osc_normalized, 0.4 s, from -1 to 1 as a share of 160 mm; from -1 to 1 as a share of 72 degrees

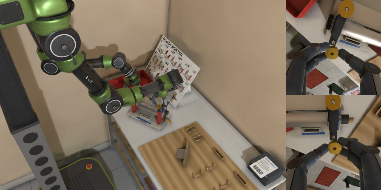R 534 -186 172, 0 1 -100, 48 -88 -1, 16, tips 0 -16 145, 12 16 146, -12 17 146. L 463 -30 172, 0 0 -100, 63 -78 0, 17, tips 0 17 144, 12 -16 146, -12 -18 147. Base. Camera -94 -996 1223, 39 61 -69, 84 -55 0

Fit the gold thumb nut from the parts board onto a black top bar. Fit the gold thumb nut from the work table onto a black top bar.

[0.038, 0.023, -0.039, 0.000, 0.000, 0.000, 0.98, 0.000, 0.000, 0.000, 0.000, 0.000, 0.000, 0.000, 0.000, 0.000, 0.043, 0.034, -0.038, 0.000, 0.000, 0.000, 0.96, 0.000, 0.000, 0.000, 0.000, 0.000, 0.000, 0.000, 0.007, -0.010, 0.000, 0.000, 0.000]
